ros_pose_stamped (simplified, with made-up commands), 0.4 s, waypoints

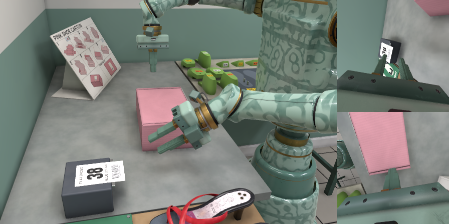R 531 -158 181, 0 20 -98, 100 -1 0, 0. L 581 251 132, 83 -12 -54, -54 0 -84, 34. Base. Camera 681 825 534, -19 -86 -47, -98 20 3
right_pose: {position: {x: 0.5309, y: -0.1576, z: 0.1809}, orientation: {x: -0.708, y: -0.699, z: -0.073, w: 0.073}}
right_gripper: {position: 0.0000}
left_pose: {position: {x: 0.5805, y: 0.2508, z: 0.1317}, orientation: {x: -0.601, y: 0.639, z: -0.373, w: 0.301}}
left_gripper: {position: 0.0338}
base: {forward: 0.0000, left: 0.0000, turn_left: 0.000}

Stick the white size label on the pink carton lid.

right_pose: {position: {x: 0.5311, y: -0.1579, z: 0.1804}, orientation: {x: -0.708, y: -0.699, z: -0.072, w: 0.073}}
left_pose: {position: {x: 0.6162, y: 0.2754, z: 0.1133}, orientation: {x: -0.573, y: 0.612, z: -0.420, w: 0.348}}
base: {forward: -0.0001, left: 0.0001, turn_left: 0.000}
